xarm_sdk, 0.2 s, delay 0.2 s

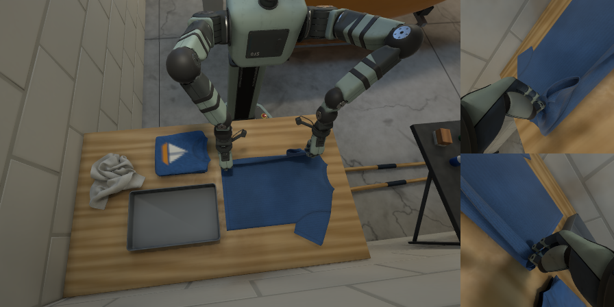R 473 -175 47, -19 0 -98, 98 0 -19, 0, tips 15 39 102, 20 49 106, 3 44 104, -10 41 102. L 473 162 116, -20 -1 -98, -98 1 20, 0, tips 14 -39 101, 14 -50 105, 4 -45 104, -10 -43 102. Base. Camera 776 -226 982, -35 7 -94, 11 99 3
right.set_servo_cartesian([472.9, -174.5, 47.1, -168.9, -0.1, 90.1])
right.set_gripper_position(0)
right.move_thumb(15.4, 39.4, 101.6)
right.move_index(19.7, 48.8, 105.8)
right.move_middle(3.0, 43.5, 103.7)
right.move_ring(-10.2, 40.5, 102.1)
left.set_servo_cartesian([473.4, 162.2, 115.8, 168.6, -0.6, -90.3])
left.set_gripper_position(0)
left.move_thumb(14.2, -39.4, 101.4)
left.move_index(13.8, -50.4, 105.0)
left.move_middle(3.7, -44.7, 103.5)
left.move_ring(-10.2, -43.3, 102.2)
base.move(0.0, 0.0, 0.0)

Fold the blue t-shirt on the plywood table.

right.set_servo_cartesian([487.8, -175.3, 47.8, -165.8, -0.1, 90.1])
right.move_thumb(16.1, 59.8, 89.6)
right.move_index(16.8, 30.1, 97.3)
right.move_middle(3.8, 37.4, 100.6)
right.move_ring(-10.2, 40.4, 102.2)
left.set_servo_cartesian([523.1, 161.4, 109.4, 165.9, -0.3, -90.3])
left.move_thumb(15.9, -59.2, 90.2)
left.move_index(16.4, -31.7, 97.1)
left.move_middle(4.1, -40.0, 101.3)
left.move_ring(-10.2, -43.3, 102.3)
base.move(-0.2, -0.1, 0.0)
